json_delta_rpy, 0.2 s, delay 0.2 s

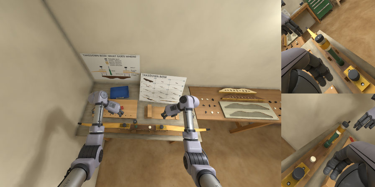R 492 -213 210, 0 0 -100, -12 99 0, 45, tips 15 17 124, 23 77 125, 5 77 125, -11 40 66, -27 37 60. L 512 188 210, 0 0 -100, 21 98 0, 45, tips 15 -17 124, 23 -77 125, 5 -77 125, -11 -40 66, -27 -37 60. Base. Head 0 58. Camera 229 0 968, 53 0 -85, 0 -100 0

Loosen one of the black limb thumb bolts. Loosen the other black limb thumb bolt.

{"right": {"position": {"x": -22.8, "y": 17.1, "z": -30.6}, "rotation": {"roll": 0.0, "pitch": -0.1, "yaw": 5.5}, "grip": 0.45}, "left": {"position": {"x": -20.4, "y": -18.6, "z": -23.2}, "rotation": {"roll": 0.0, "pitch": 0.0, "yaw": 1.1}, "grip": 0.45}}
